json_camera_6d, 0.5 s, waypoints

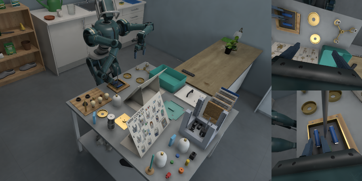R -220 -91 1893, 43 24 87, 73 48 -49, 27. L 37 -342 1857, -8 77 63, 68 -42 60, 110. Base. Camera 1193, 8 -77 -63
{"right": {"position": [-0.220, -0.091, 1.893], "rotation": [0.538, -0.843, -0.034, 0.727, 0.483, -0.488], "gripper": 0.027}, "left": {"position": [0.037, -0.342, 1.857], "rotation": [-0.725, -0.476, 0.497, 0.684, -0.420, 0.596], "gripper": 0.110}, "base": [0.000, 0.000, 0.000]}

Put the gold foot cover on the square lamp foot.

{"right": {"position": [-0.210, -0.230, 1.755], "rotation": [0.535, -0.844, -0.037, 0.728, 0.483, -0.487], "gripper": 0.027}, "left": {"position": [0.039, -0.345, 1.861], "rotation": [-0.725, -0.479, 0.496, 0.685, -0.421, 0.595], "gripper": 0.110}, "base": [0.000, 0.000, 0.000]}
